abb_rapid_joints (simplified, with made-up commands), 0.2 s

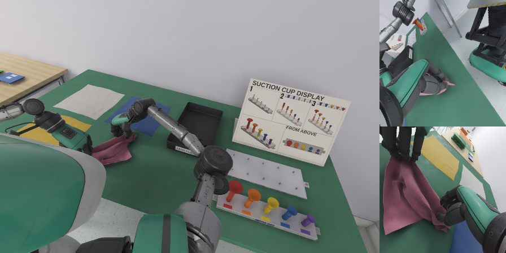R joints 91 29 -75 80 93 -61 -25, 598 -1 18, 1 3 -100, 32 95 3, 22, tips 15 28 124, 21 65 126, 4 65 126, -13 66 121, -27 68 110. L joints 104 55 -88 107 122 -72 -61, 447 110 47, 1 0 -100, 31 95 0, 0, tips 14 -39 125, 22 -52 126, 4 -52 126, -13 -47 122, -28 -49 109. Torso joints 161. Base. Camera 23 -205 619, 74 -11 -67, -4 -99 11
T_ROB_R: MoveAbsJ [91.0,29.1,-75.1,80.3,93.3,-61.0,-25.1], v10, fine, tool0;
T_ROB_R: g_MoveTo 21.8;
T_ROB_R: Set_thumb [15.0,28.5,124.2];
T_ROB_R: Set_index [20.9,65.2,125.6];
T_ROB_R: Set_middle [4.1,65.3,125.5];
T_ROB_R: Set_ring [-12.5,65.7,121.5];
T_ROB_R: Set_little [-27.3,68.3,109.5];
T_ROB_L: MoveAbsJ [103.8,55.4,-88.3,107.5,122.0,-71.7,-61.1], v10, fine, tool0;
T_ROB_L: g_MoveTo 0.0;
T_ROB_L: Set_thumb [14.0,-39.3,125.3];
T_ROB_L: Set_index [22.2,-52.3,126.2];
T_ROB_L: Set_middle [4.3,-51.8,125.7];
T_ROB_L: Set_ring [-12.8,-46.8,121.8];
T_ROB_L: Set_little [-28.0,-49.1,109.3];
Set_torso [161.3];
Set_base [0.0,0.0,0.0];

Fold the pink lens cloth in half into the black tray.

T_ROB_R: MoveAbsJ [90.8,29.0,-75.2,80.1,93.3,-60.8,-25.3], v20, fine, tool0;
T_ROB_R: g_MoveTo 22.2;
T_ROB_R: Set_thumb [14.7,27.5,124.5];
T_ROB_R: Set_index [21.0,65.1,125.6];
T_ROB_R: Set_middle [4.2,65.4,125.7];
T_ROB_R: Set_ring [-12.5,66.2,121.1];
T_ROB_R: Set_little [-27.7,67.8,109.0];
T_ROB_L: Set_thumb [17.4,-61.0,116.8];
T_ROB_L: Set_index [20.3,-40.3,121.3];
T_ROB_L: Set_middle [4.7,-46.7,123.4];
T_ROB_L: Set_ring [-12.7,-47.2,121.6];
T_ROB_L: Set_little [-27.5,-49.4,109.3];
